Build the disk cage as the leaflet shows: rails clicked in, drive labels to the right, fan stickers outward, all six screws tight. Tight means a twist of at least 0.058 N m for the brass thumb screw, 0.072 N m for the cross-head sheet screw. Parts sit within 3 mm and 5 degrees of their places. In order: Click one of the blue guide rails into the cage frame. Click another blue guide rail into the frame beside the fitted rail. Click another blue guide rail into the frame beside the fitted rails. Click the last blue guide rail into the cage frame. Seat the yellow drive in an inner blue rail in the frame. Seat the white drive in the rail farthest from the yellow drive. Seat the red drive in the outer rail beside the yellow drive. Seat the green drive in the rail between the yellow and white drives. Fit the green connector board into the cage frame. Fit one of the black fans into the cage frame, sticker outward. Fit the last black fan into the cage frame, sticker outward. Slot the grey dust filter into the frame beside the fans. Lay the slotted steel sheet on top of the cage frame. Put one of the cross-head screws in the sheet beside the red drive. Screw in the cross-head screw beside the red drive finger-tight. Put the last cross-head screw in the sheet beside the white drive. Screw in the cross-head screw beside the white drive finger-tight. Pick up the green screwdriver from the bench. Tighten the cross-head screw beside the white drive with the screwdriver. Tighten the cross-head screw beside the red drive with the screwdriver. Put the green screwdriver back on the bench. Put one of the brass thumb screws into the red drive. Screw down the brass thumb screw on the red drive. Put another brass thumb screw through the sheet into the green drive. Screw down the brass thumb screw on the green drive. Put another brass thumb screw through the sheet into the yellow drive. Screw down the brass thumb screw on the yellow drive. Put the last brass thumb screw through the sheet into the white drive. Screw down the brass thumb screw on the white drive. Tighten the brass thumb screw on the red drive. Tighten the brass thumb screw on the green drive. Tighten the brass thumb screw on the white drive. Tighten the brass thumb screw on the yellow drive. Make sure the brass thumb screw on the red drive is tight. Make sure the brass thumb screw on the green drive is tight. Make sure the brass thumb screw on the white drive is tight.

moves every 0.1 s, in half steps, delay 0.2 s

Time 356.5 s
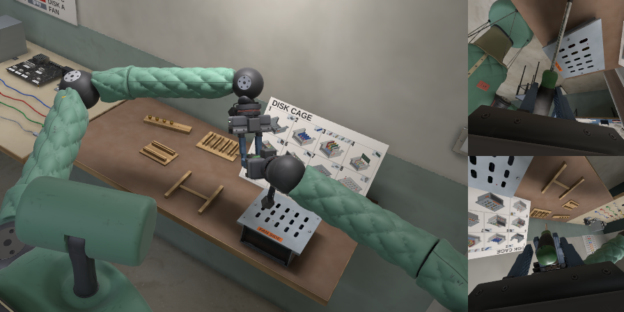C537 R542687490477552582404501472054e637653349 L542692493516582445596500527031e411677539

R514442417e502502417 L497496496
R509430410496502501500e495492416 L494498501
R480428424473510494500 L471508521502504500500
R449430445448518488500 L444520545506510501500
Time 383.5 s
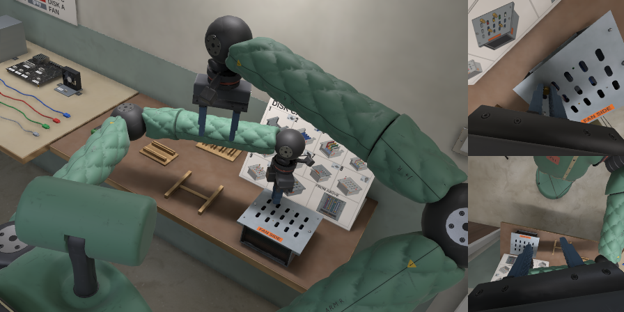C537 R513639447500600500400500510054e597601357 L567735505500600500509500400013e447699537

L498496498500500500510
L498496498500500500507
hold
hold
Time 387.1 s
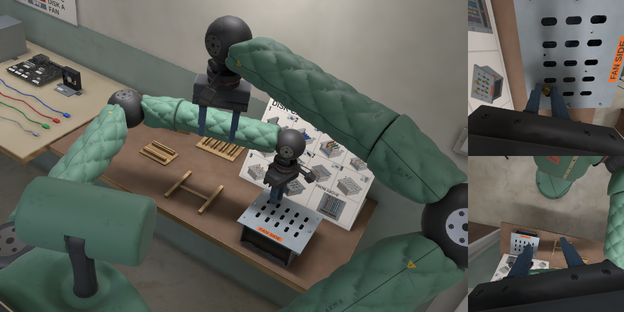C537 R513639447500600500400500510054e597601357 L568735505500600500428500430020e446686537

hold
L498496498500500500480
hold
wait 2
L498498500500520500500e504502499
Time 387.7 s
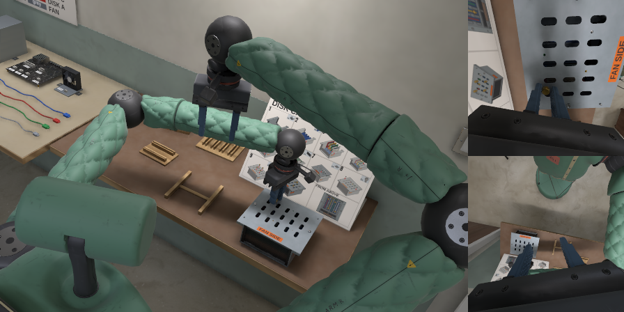C537 R513639447500600500400500510054e597601357 L567735504500600500428499430013e446686537

L498498498500564498500
L498498498502596498500
L498498498502604500500e506520501
L498498498500608500500
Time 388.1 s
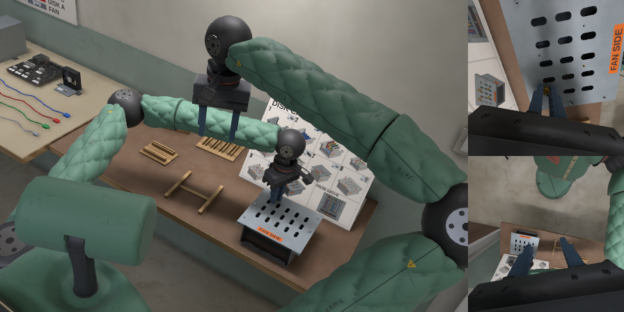C537 R513639447500600500400500510054e597601357 L567735504500600500410500457013e446688537

L498498498500610500500e504520501
L496496499500608500500
L498498498500606500500e508514499
L498498500500608500500
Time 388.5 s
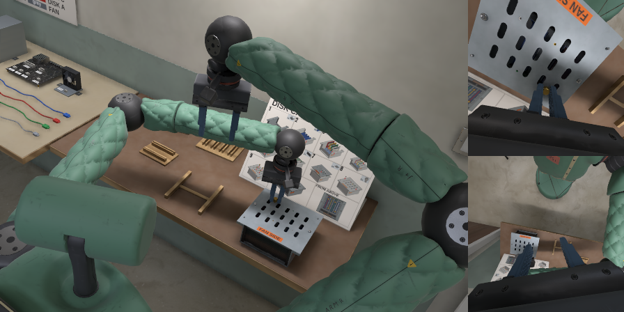C537 R513639448500600500400500510054e597601357 L567735504500600500407500538013e446691537

L498496500500610500500
L498496500500608500500e504518501
L498498498500610500500
L498498498500610500500e508510499
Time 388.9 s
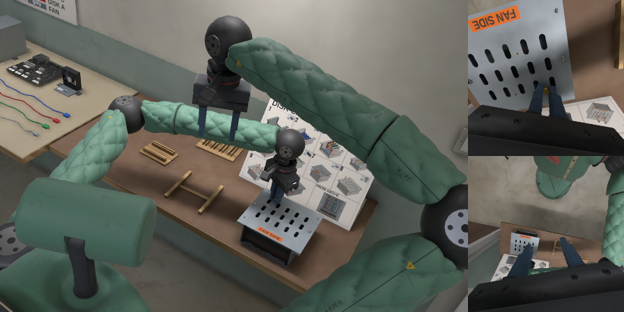C537 R513639447500600500400500510054e597601357 L567735505500600500465500594013e446693537

L498496500500608500500
L498496500500608500500
L498498500500608500500e508512499
L498498500500610500500
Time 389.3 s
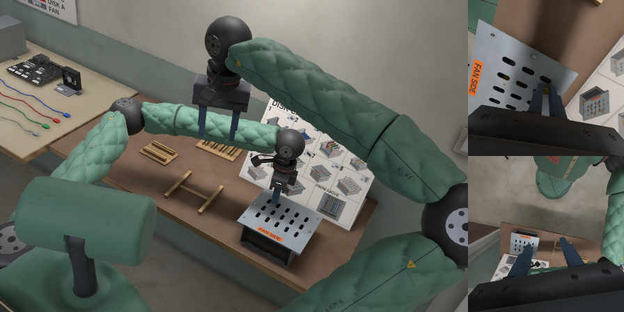C537 R513639447500600500400500510054e597601356 L567735505500600500545500589013e447695537

L498496498500606500500
L498496498500608500500e508512499
L498498498500610500500
L500496500500608500500
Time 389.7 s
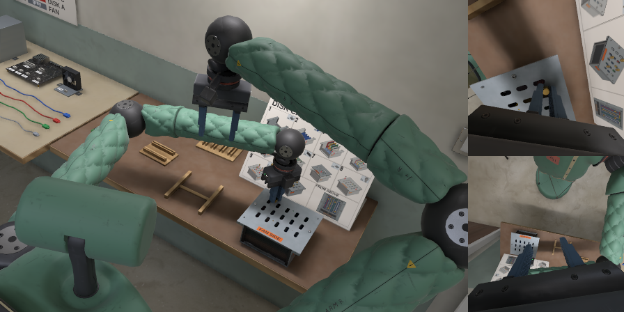C537 R513639447500600500400500510054e597601356 L567735505500600500597500526013e447696537

L500496500500608500500e504508499
L498498498500606498500
L498496498500608498500
L500496498500608500500e506514499
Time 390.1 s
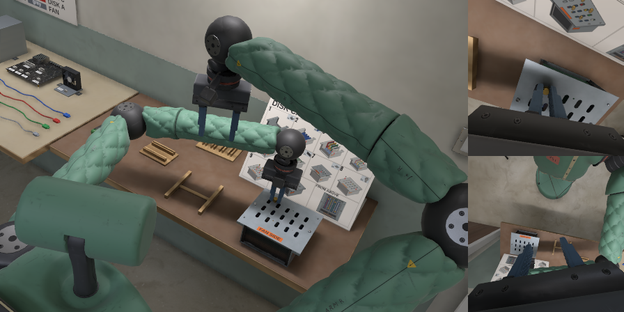C537 R513639447500600500400500510054e597601357 L567735505500600500584500446013e447698537

L500498498500608500500
L498496498500586500500
L498496498500544500500
Le502502500
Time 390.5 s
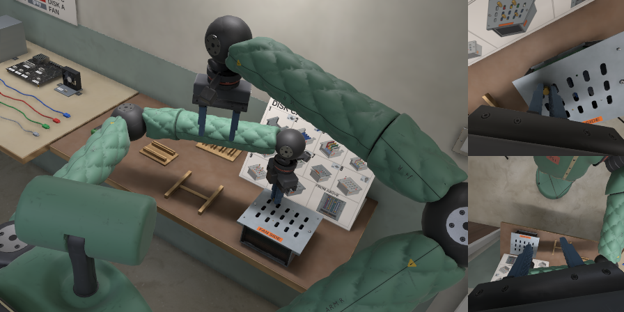C537 R513639447500600500400500510054e598601357 L567735505500600500519500402013e448700537

hold
hold
L498496498500500500510
L498496498500500500507
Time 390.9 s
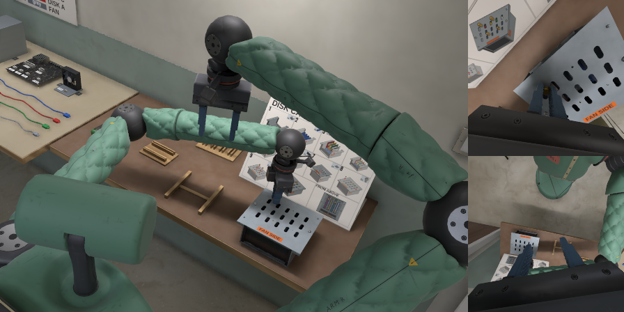C537 R513639447500600500400500510054e598600357 L567735505500600500508500400013e448699537

hold
hold
L498498500500478500500
L498498500500436500500
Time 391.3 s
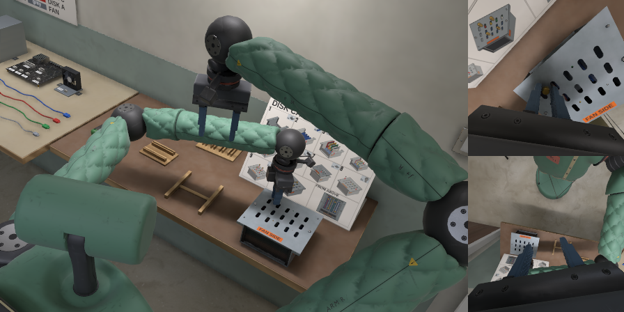C537 R513639447500600500400500510054e598600357 L567735505500600500508500400020e448699537

L498498500500404500500e500500500
L498496498500392500500
L498496498502392500500e504496497
Re503512510 L498498498502392500500
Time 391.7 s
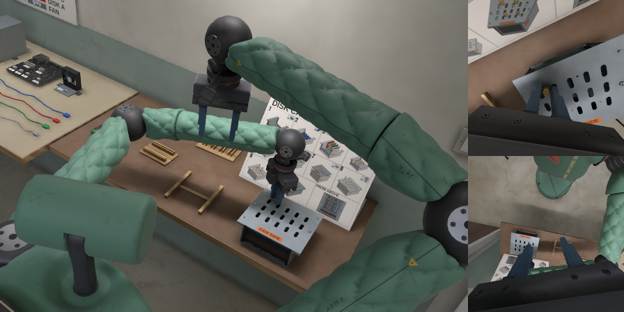C537 R513639448500600500400500510054e598600357 L567735505500600500557500418020e447698538

L496496501500390500500
L496492501500390500500
L496502499500390500500
L498498498500392500500e502502500
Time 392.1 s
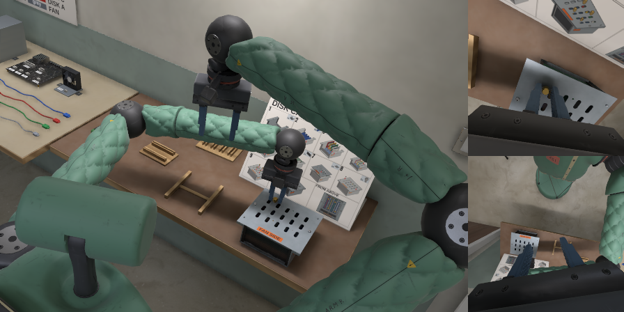C537 R513639447500600500400500510054e597601356 L567735505500600500599500487020e447696537

L498496498500392500500
L498496498500390500500e502498500
L497498496500390500500
L497496496500390500500e504496497
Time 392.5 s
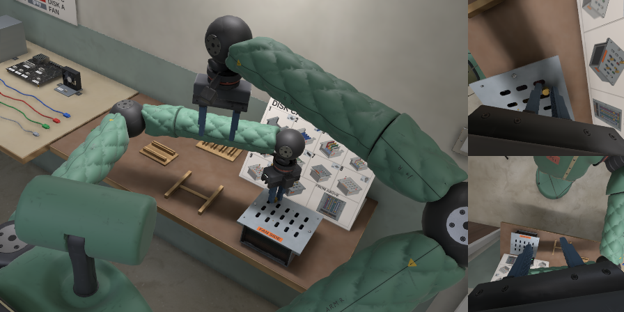C537 R513639447500600500400500510054e598600357 L567735505500600500576500564020e447695537

L498498498500392500500
L498496500500394500500e500498500
L500494498500392500500
L497498496500392500500e502498500
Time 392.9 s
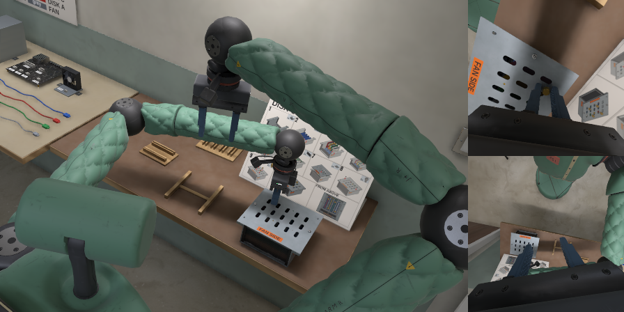C537 R513639447500600500400500510054e597601356 L567735505499600500503500600020e446693537

L497500496500392500500
L500496498500394500500e506492497
L500496498500392500500
L500496500500390498500
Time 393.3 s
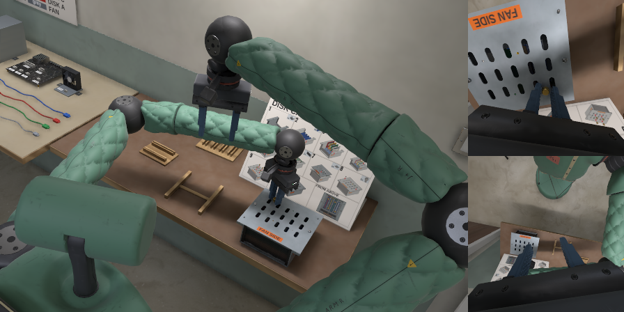C537 R513639447500600500400500510054e597601356 L567735504499600500428500570020e446691537

L498496500500394498500e500496500
L498498500500394500500
L500496498500392500500
L500498498500392500500e506490497
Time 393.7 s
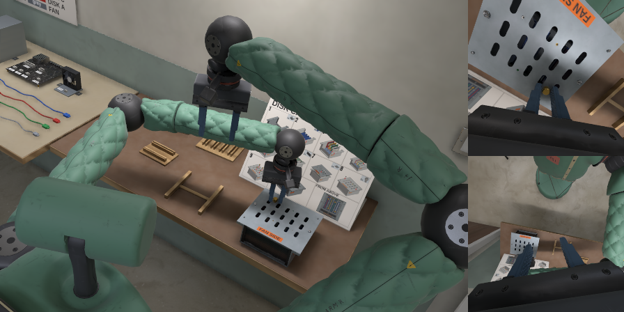C537 R513639447500600500400500510054e597601356 L567735505500600500400500493020e446688537

L498496498500412500500
L498496498500456500500
hold
hold
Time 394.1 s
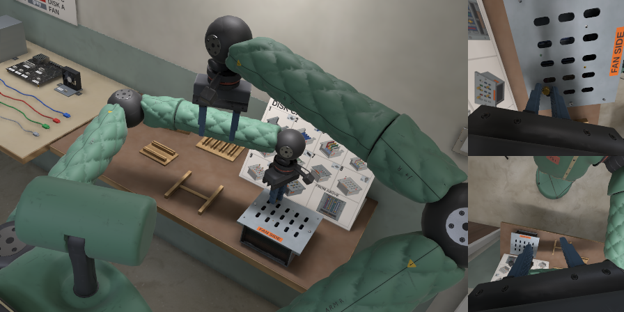C537 R513639447500600500400500510054e597601357 L567735504500600500427500431020e446686537

L498496500500500500480
hold
hold
L498498498
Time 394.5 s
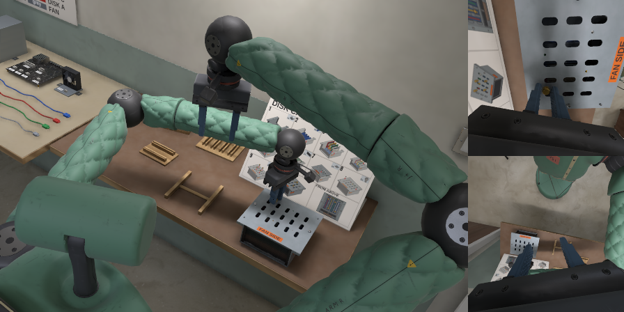C537 R513639447500600500400500510054e597601357 L567735505500600499429500430020e446686537

L498498498502506500500
L498498498500542500500
L498498498500584500500
L498498498500602500500e506520501
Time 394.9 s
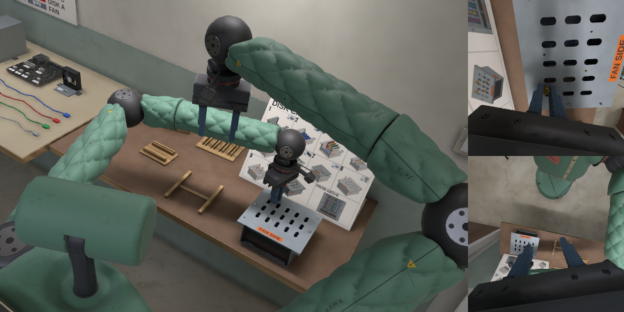C537 R513639447500600500400500510054e597601357 L567735504500600500419500441013e446687537

L498498498500608500500
L498498498500610500500e502518502
L496498499500610500500
L496498499500606500500e502518502
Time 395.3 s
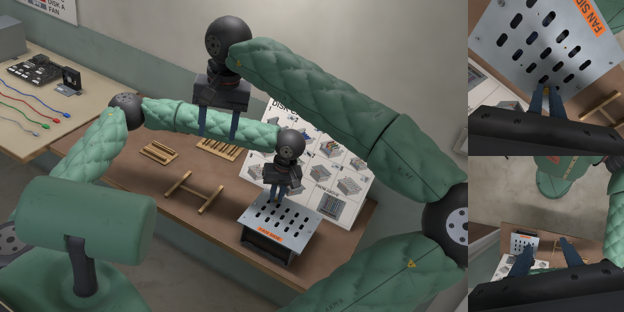C537 R513639447500600500400500510054e597601357 L567735504500600500402500518013e446690537

L498498500500608500500
L498498500500608500500e508514499
L498498498500606500500
L498498498500608500500
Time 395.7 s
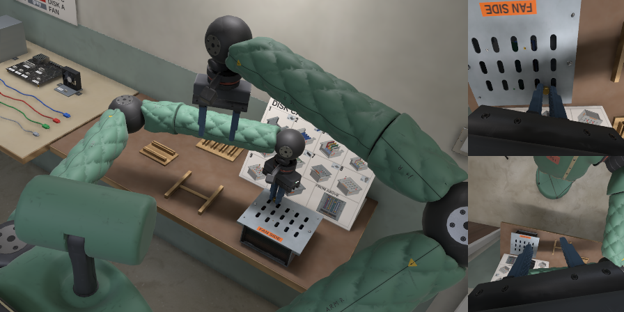C537 R513639447500600500400500510054e597601357 L567735505500600500447500585013e446692537

L498498498500610500500e506512499
L498498500500610500500
L498498500500606500500
L498498500500606500500e502516502
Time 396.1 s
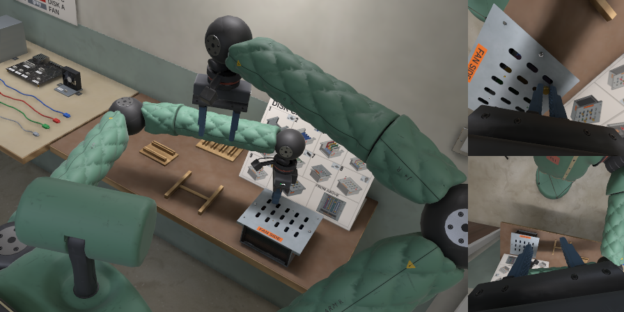C537 R513639447500600500400500510054e597602356 L567735505500600500527500596013e447694537

L498498500500608500500
L498498500500608500500
L498496498500610500500e504514499
L498496498500608500500
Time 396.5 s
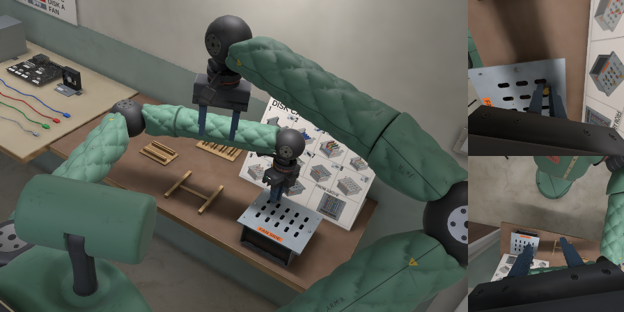C537 R513639447500600500400500510054e598600357 L567735505500600500589500545013e447697538

L500498498500608500500e504512499
L500498498500610500500
L498496498500610500500e504510499
L498496498500608500500
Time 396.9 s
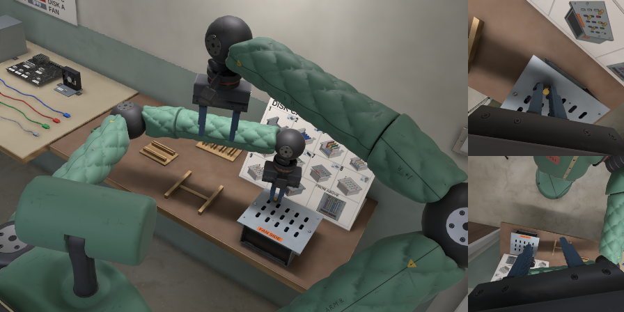C537 R513639447500600500400500510054e597601356 L567735505500600500594500465013e447698537

L500498498500608500500
L500498498500606500500e504510499
L498496498500604500500
L498496498500566500500
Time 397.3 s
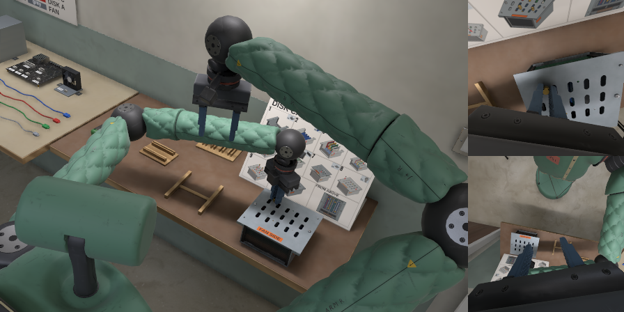C537 R513639447500600500400500510054e597601356 L568735505500600500537500407013e448699537

L498498498500524500500
hold
hold
hold
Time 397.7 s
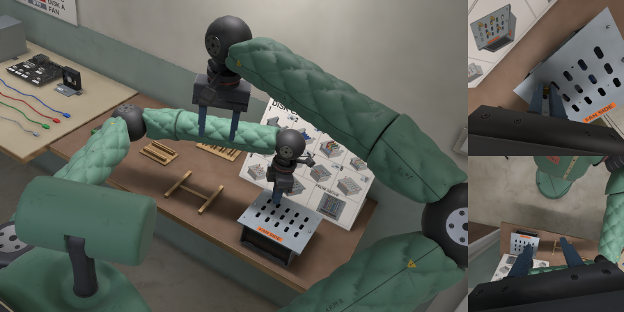C537 R513639447500600500400500510054e597601356 L567735505500600500508500400013e448699537

hold
L498498500
hold
hold
L498498498500500500510
L498498498500500500507
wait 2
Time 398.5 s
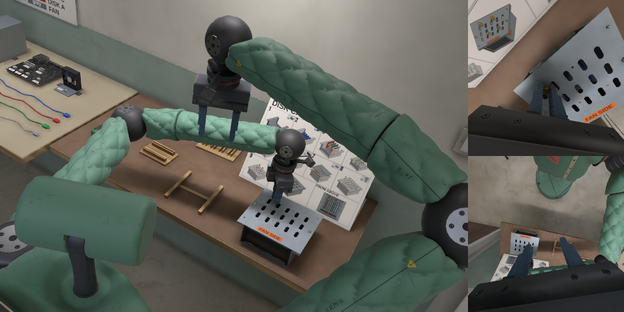C537 R513639447500600500400500510054e597601357 L567735505500600500509500400022e448700537

L500498498500496500500
L498498500500458500500
L498496500500416500500e500500500
L498496500500396500500
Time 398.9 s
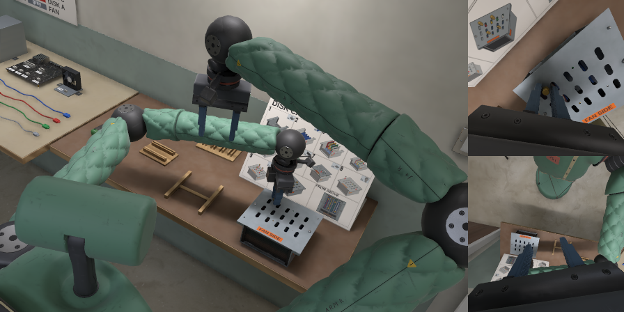C537 R513639447500600500400500510054e597601356 L568736505500600500522500402020e448700537

L498496498500392500500e500500500
L498498498500392500500
L496496501502390500500e500498500
L496498499500390500500
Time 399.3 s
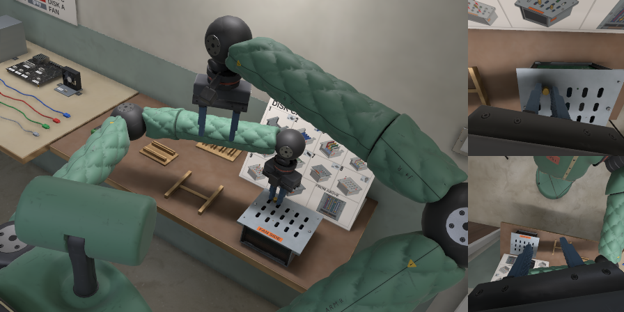C537 R513639447500600500400500510054e597601356 L568735505500600500586500449020e447698537

L498496498500390500500e502498500
L498498498500394500500
L498496498500392500500e506496497
Re503514510 L496498499500392500500
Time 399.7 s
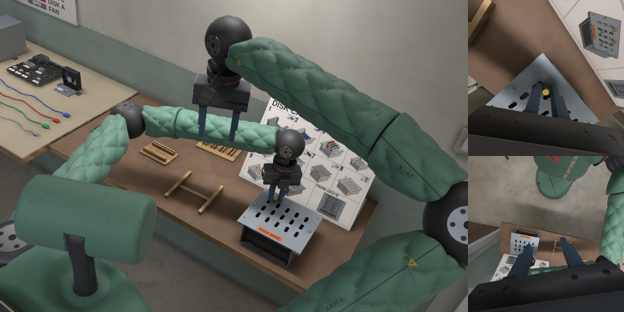C537 R513639447500600500400500510054e598600357 L567735505500600500595500530020e447697538

L498494498500392500500
L498494498500392500500
L497502496500390500500
L498498498500390500500e502500500
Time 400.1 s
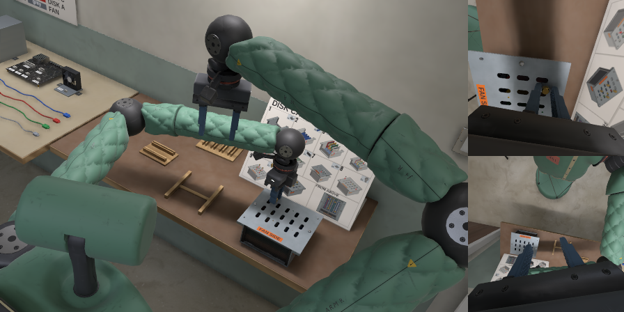C537 R513639447500600500400500510054e597601356 L567735505500600500542500591020e447695537

L498496498500392500500
L498496498500394500500e506492497
L500498498500392500500
L500494498500394500500
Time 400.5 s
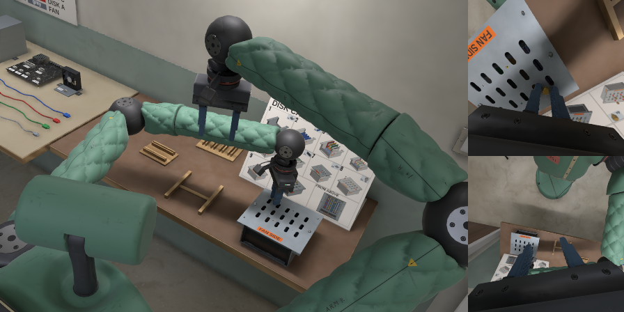C537 R513639447500600500400500510054e597601356 L567736505500600500460500592020e446693537

L500496498500390498500e502496500
L498498498500390498500
L498496498500392500500
L498498498500394500500e508492497
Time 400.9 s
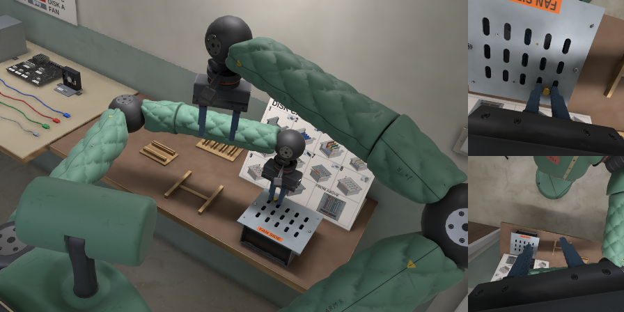C537 R513639447500600500400500510054e597601356 L567735504500600500405500532020e446690537

L500498500500390500500
L500496500500390500500
L498496498500426500500
L498496498500472500500
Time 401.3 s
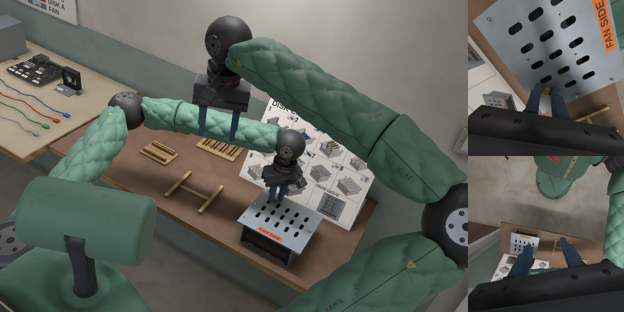C537 R513639447500600500400500510054e597601356 L568735504500600500412500452020e446688537

L498498498
L498498498500500498500
Le502500500
L498498498500500500500
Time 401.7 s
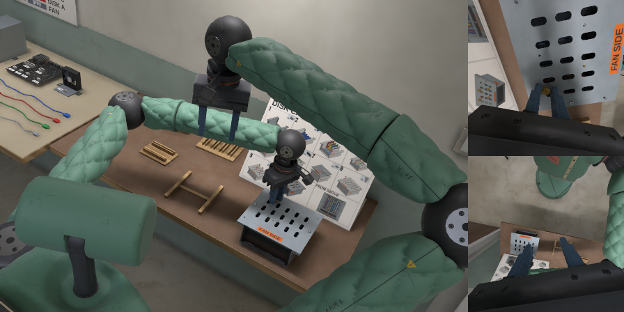C537 R513639447500600500400500510054e597601356 L567735504500600500419500441020e446688537

hold
L498498498500500500494
L498496500
hold
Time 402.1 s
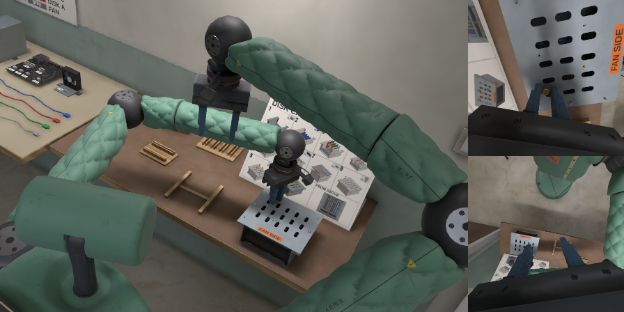C537 R513639447500600500400500510054e597601356 L567736504500600500419500441020e446687537

L498496498500500500495
hold
L498496498500500500496
L498496500500502500504
L498496498500534500500
